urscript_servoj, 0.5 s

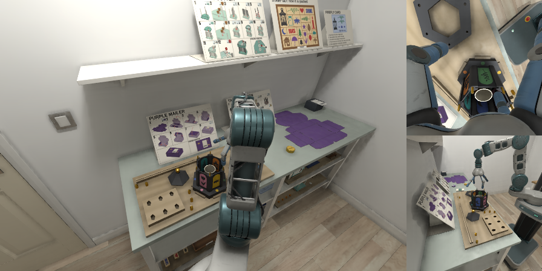R joints 58 -11 8 104 0 68 -141, 387 -398 192, 0 1 -100, -7 100 1, 125, tips 0 -71 158, 124 0 138, 0 72 158, -124 0 138. Torso joints 583. Base. Camera 8 107 752, 63 -52 -58, -64 -77 0
servoj([1.0119, -0.1868, 0.1479, 1.8113, -0.0050, 1.1911, -2.4573])
rq_move(57)
set_thumb([0.000, -0.071, 0.158])
set_index([0.124, 0.000, 0.138])
set_middle([0.000, 0.072, 0.158])
set_ring([-0.124, 0.000, 0.138])
set_torso([0.583])
set_base([0.000, 0.000, 0.0000])

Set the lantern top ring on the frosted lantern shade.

servoj([1.0447, -0.1549, 0.2706, 1.7214, 0.0086, 1.1495, -2.4815])
rq_move(118)
set_thumb([0.000, -0.051, 0.158])
set_index([0.123, 0.000, 0.139])
set_middle([0.000, 0.052, 0.158])
set_ring([-0.123, 0.000, 0.139])
